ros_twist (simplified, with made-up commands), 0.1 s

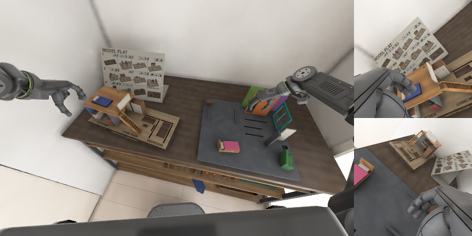R 531 -418 168, 0 0 -100, 27 96 0, 42, tips 12 12 105, 20 66 105, 6 67 105, -8 34 55, -18 33 50. L 441 311 329, 0 0 -100, -99 17 0, 60, tips 13 -3 105, 20 -75 105, 5 -75 105, -8 -33 56, -18 -33 50. Base. Camera 128 -4 639, 61 -3 -79, -6 -100 0

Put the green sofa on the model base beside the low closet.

right_twist: {linear: {x: 0.009, y: -0.001, z: -0.005}, angular: {x: 0.00, y: 0.00, z: 0.00}}
right_gripper: {position: 0.042}
right_thumb: {thumb_x: 0.000, thumb_y: 0.000, thumb_z: 0.000}
right_index: {index_x: 0.000, index_y: 0.000, index_z: 0.000}
right_middle: {middle_x: 0.000, middle_y: 0.000, middle_z: 0.000}
right_ring: {ring_x: 0.000, ring_y: 0.000, ring_z: 0.000}
right_little: {little_x: 0.000, little_y: 0.000, little_z: 0.000}
left_twist: {linear: {x: 0.010, y: -0.001, z: -0.004}, angular: {x: 0.00, y: 0.00, z: 0.00}}
left_gripper: {position: 0.060}
left_thumb: {thumb_x: 0.000, thumb_y: 0.000, thumb_z: 0.000}
left_index: {index_x: 0.000, index_y: 0.000, index_z: 0.000}
left_middle: {middle_x: 0.000, middle_y: 0.000, middle_z: 0.000}
left_ring: {ring_x: 0.000, ring_y: 0.000, ring_z: 0.000}
left_little: {little_x: 0.000, little_y: 0.000, little_z: 0.000}
cmd_vel: {linear: {x: -0.047, y: 0.010}, angular: {z: -0.17}}
